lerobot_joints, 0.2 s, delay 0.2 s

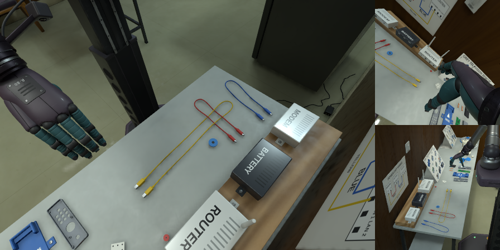R joints 94 52 30 114 56 16 -131, 310 -333 306, 0 0 -100, 100 0 0, 96, tips 15 -12 123, 20 106 124, 4 103 125, -13 106 122, -28 104 102. Torso joints 949. Base. Camera 621 -338 621, -38 37 -85, 77 63 -7
{"j1.pos": 93.7, "j2.pos": 52.1, "j3.pos": 29.6, "j4.pos": 113.5, "j5.pos": 56.2, "j6.pos": 15.6, "j7.pos": -130.6, "grip.pos": 100, "thumb_x.pos": 15.0, "thumb_y.pos": -12.0, "thumb_z.pos": 123.1, "index_x.pos": 20.5, "index_y.pos": 105.7, "index_z.pos": 124.2, "middle_x.pos": 4.0, "middle_y.pos": 103.1, "middle_z.pos": 125.3, "ring_x.pos": -12.5, "ring_y.pos": 106.0, "ring_z.pos": 121.7, "little_x.pos": -28.1, "little_y.pos": 104.1, "little_z.pos": 102.4, "t1.pos": 949.1, "forward.pos": 0.0, "left.pos": 0.0, "turn_left.pos": 0.0}

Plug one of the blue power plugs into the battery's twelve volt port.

{"j1.pos": 93.7, "j2.pos": 52.1, "j3.pos": 29.6, "j4.pos": 113.6, "j5.pos": 56.2, "j6.pos": 15.6, "j7.pos": -130.6, "grip.pos": 75, "thumb_x.pos": 14.9, "thumb_y.pos": -12.0, "thumb_z.pos": 123.1, "index_x.pos": 14.8, "index_y.pos": 105.7, "index_z.pos": 124.2, "middle_x.pos": 6.1, "middle_y.pos": 44.1, "middle_z.pos": 77.7, "ring_x.pos": -9.7, "ring_y.pos": 39.3, "ring_z.pos": 69.8, "little_x.pos": -21.2, "little_y.pos": 38.1, "little_z.pos": 66.2, "t1.pos": 949.1, "forward.pos": 0.0, "left.pos": 0.0, "turn_left.pos": 0.0}
